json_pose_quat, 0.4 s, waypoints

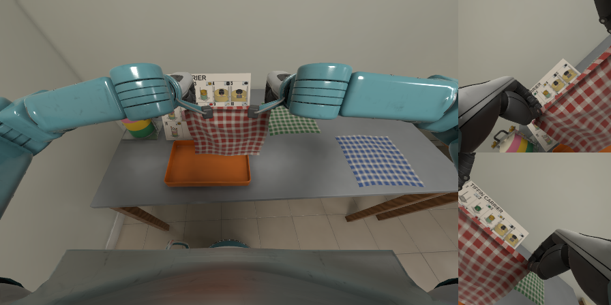R 488 -110 332, 34 0 -94, 94 0 34, 0, tips 13 43 122, 17 54 124, 4 53 123. L 488 109 329, 33 0 -94, -94 0 -33, 0, tips 15 -46 122, 20 -54 125, 5 -51 123. Base. Head 0 55. Camera 127 1 611, 57 0 -82, 0 -100 0
{"right": {"position": [0.488, -0.110, 0.332], "rotation": [0.121, 0.696, 0.697, 0.122], "gripper": 0.000, "thumb": [0.013, 0.043, 0.122], "index": [0.017, 0.054, 0.124], "middle": [0.004, 0.053, 0.123]}, "left": {"position": [0.488, 0.109, 0.329], "rotation": [0.121, -0.698, 0.696, -0.120], "gripper": 0.000, "thumb": [0.015, -0.046, 0.122], "index": [0.020, -0.054, 0.125], "middle": [0.005, -0.051, 0.123]}, "base": [0.000, 0.000, 0.000], "head": [0.001, 0.961]}

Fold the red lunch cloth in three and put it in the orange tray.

{"right": {"position": [0.487, -0.111, 0.332], "rotation": [0.120, 0.697, 0.697, 0.122], "thumb": [0.018, 0.067, 0.111], "index": [0.019, 0.038, 0.117], "middle": [0.005, 0.048, 0.120]}, "left": {"position": [0.488, 0.108, 0.329], "thumb": [0.019, -0.069, 0.110], "index": [0.020, -0.034, 0.116], "middle": [0.004, -0.047, 0.120]}, "base": [-0.013, 0.069, -0.002], "head": [0.001, 0.960]}
